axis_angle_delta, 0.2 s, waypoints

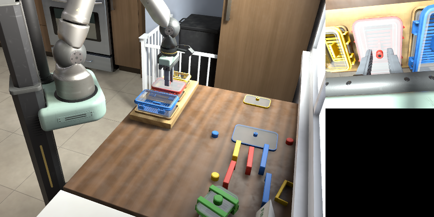R 407 -60 91, 0 0 -100, -69 -72 0, 29. Base. Camera -36 -1087 686, 31 78 -55, 93 -37 1

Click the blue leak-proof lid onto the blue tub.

position: 0.0 0.0 0.2
base: 0.0 0.0 0.0
